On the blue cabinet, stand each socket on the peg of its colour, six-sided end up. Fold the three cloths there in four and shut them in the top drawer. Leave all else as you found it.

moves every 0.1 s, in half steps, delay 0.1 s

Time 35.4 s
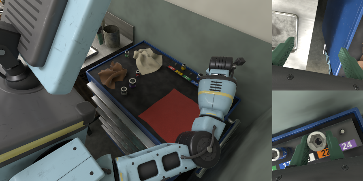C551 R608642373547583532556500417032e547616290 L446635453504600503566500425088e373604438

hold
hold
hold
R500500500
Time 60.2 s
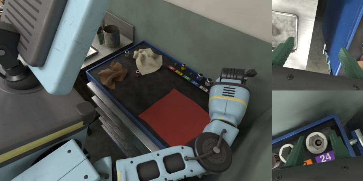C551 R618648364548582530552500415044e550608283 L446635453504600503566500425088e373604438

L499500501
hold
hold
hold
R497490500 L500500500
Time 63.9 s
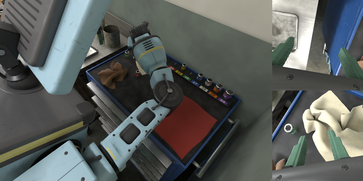C551 R508635432504581559600500494041e524604326 L446635453504600503566500425088e372604438

R438514549501478501500e448508541
R446514543501480501500
R456512535503484500500
R468506528503490500500
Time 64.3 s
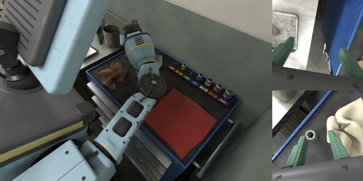C551 R496638442495580559600500509041e513605334 L446635453504600503566500425088e372604438

R478506518500492500500
R489502509
hold
hold
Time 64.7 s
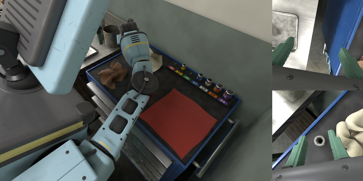C551 R493639444492580559599500513041e509605337 L446635453504600503566500425088e372604438

hold
hold
R500514500
R501530501
R500542503
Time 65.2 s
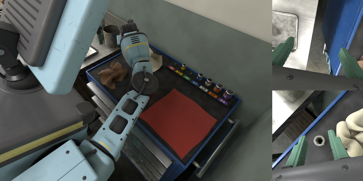C551 R493642444493580559599500513041e509607336 L446635453504600503566500425088e372604438

R499548501
R499542501
R500530503
R500516503
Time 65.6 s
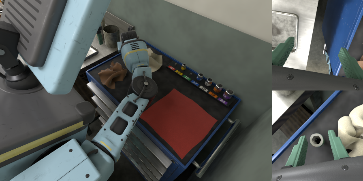C551 R493651445492580559599500513041e508612337 L446635453504600503566500425088e372604438

R501510501
R500504500
hold
hold
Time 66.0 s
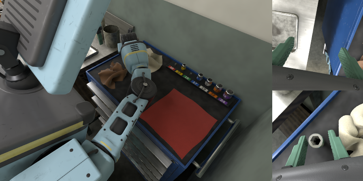C551 R493652445492580559599500513041e508613337 L446635453504600503566500425088e372604438

hold
R500500500500500500460
hold
hold
hold
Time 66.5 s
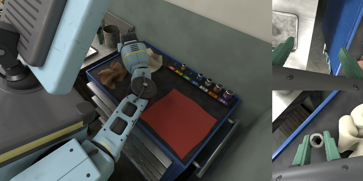C551 R493652445493580559599500513023e508613337 L446635453504600503566500425088e372604438

hold
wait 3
R501488499
R503474497
R507458496e510472495
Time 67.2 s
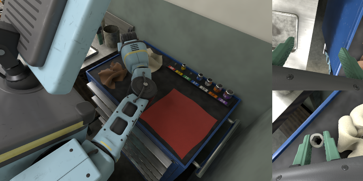C551 R493650445493580559599500513023e508612337 L446635453504600503566500425088e372604438

R511450491500502500500
R521454487500508500500
R530466479500514500500
R544474470500520500500
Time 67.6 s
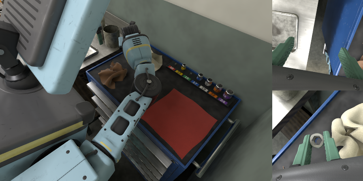C551 R497640442496580559600500507023e513606334 L446635453504600503566500425088e372604438

R557478460500522500500
R568482454500524500500
R575484450500524500500e554488457
R580488447500524500500e554488452
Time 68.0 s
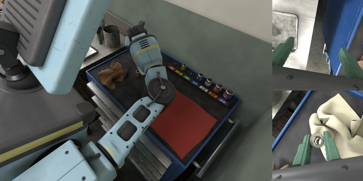C551 R512636432507580560599500489023e525604325 L446635453504600503566500425088e372604438

R582490445499524501500e549492450
R580494447499524501500e542496455
R579496451500524500500e538498454
R576498454500524500500e533498457
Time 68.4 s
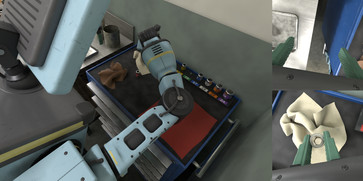C551 R530634420518580557595500470023e535603314 L446635453504600503566500425088e372604438

R574500454499524499500e528498461
R575502455499524499500e526500461
R578504455500524500500e524502462
R578504455500522500500e521500463
